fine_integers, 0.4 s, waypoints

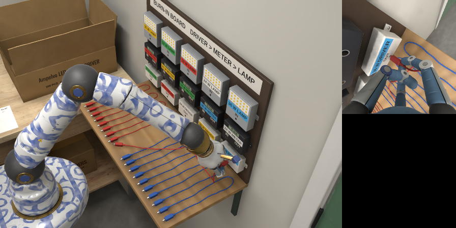R 609 -239 70, 54 0 -84, -84 0 -54, 19, tips 0 28 100, 9 9 144, -5 11 142. Base. Camera 26 -831 1053, 39 61 -68, 85 -53 2
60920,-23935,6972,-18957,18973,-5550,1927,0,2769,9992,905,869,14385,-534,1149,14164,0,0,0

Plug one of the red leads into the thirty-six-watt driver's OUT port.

61760,-23629,6874,-18936,18891,-5603,458,0,2746,9957,-94,20,13823,-133,349,13864,5,9,3
